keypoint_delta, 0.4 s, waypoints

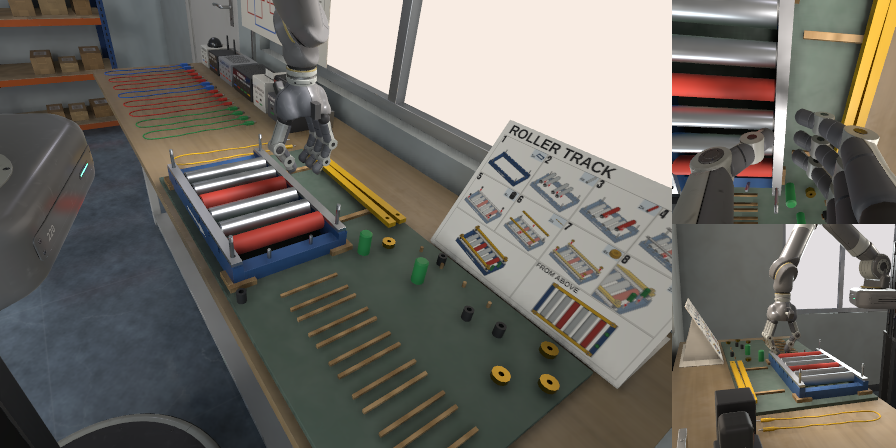R -46 414 809, 2 100 2, 83 -3 56, 24, tips 0 -25 176, 30 22 178, 0 23 178, -30 23 178. Base. Camera 1363, 5 58 81, 100 -8 0

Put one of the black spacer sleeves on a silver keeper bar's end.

R527472478493500493500502498t500500500i500500500m500500500r500500500 B500500500
